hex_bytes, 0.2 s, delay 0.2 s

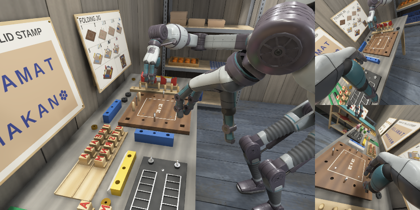R -26 359 898, -4 100 -7, -36 -8 -93, 20, tips 21 38 153, 33 78 155, 9 78 154. L 125 267 380, 0 100 0, 63 0 -78, 119, tips 22 14 152, 30 -130 154, 6 -130 154. Camera 479, 1 50 87, 100 -1 0

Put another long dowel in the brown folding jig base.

84867A83D80381275AD5C8008008008008008008008008008017FE800800800800000800800800800800800800800800
